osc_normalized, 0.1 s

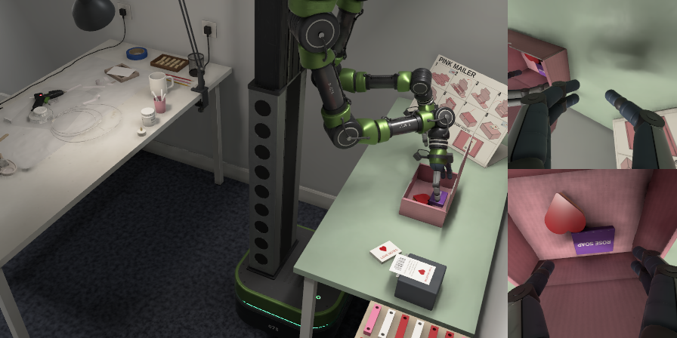R 499 17 870, 28 2 -96, 1 100 3, 114, tips 0 -66 146, 12 65 147, -12 65 147. L 405 235 895, 36 -39 -85, 1 91 -42, 37, tips 0 28 145, 12 -26 147, -12 -27 147. Base. Camera 598 -1575 2052, -37 71 -60, 89 46 0

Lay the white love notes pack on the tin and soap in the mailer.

[-0.013, -0.073, 0.058, 0.008, -0.048, -0.019, -0.82, 0.000, 0.000, 0.000, 0.000, 0.000, 0.000, 0.000, 0.000, 0.000, 0.000, 0.000, 0.000, 0.000, 0.000, 0.000, 0.41, 0.000, 0.000, 0.000, 0.000, 0.000, 0.000, 0.000, 0.000, 0.000, 0.000, 0.000, 0.000]
